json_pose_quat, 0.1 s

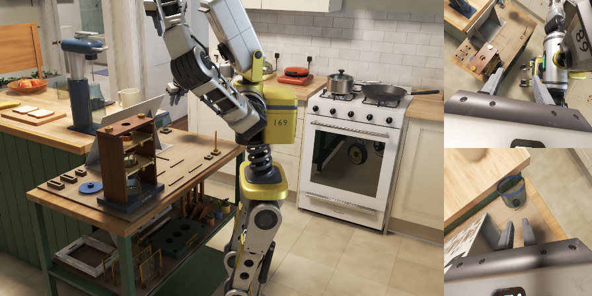R 381 -675 201, 27 -33 -90, -78 -63 0, 18. L 284 120 656, -7 -57 -82, -99 13 0, 60. Base. Camera 130 1378 804, 0 -92 -38, -100 0 1
{"right": {"position": [0.381, -0.675, 0.201], "rotation": [0.093, 0.880, -0.422, 0.198], "gripper": 0.018}, "left": {"position": [0.284, 0.120, 0.656], "rotation": [0.224, 0.630, -0.717, 0.199], "gripper": 0.060}, "base": [0.000, 0.000, 0.000]}

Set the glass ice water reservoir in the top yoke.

{"right": {"position": [0.387, -0.681, 0.192], "rotation": [0.099, 0.877, -0.421, 0.209], "gripper": 0.058}, "left": {"rotation": [0.224, 0.630, -0.717, 0.198]}}
